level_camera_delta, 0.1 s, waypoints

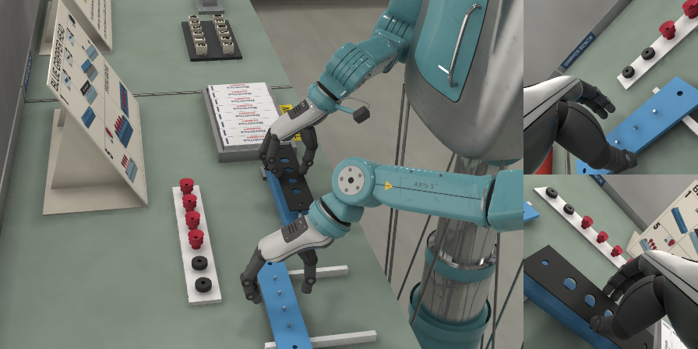R 72 729 1154, 0 100 0, -98 0 -18, 34, tips 15 20 124, 21 68 125, 4 70 125. L 52 753 849, 0 100 0, 98 0 18, 64, tips 15 -7 125, 21 -86 126, 4 -86 125. Base. Camera 805, 2 54 84, 100 -3 0

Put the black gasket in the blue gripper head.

R498505500500498500485t500505499i500497499m500497499 L500500500500500500501t500500500m500501500 B500501500
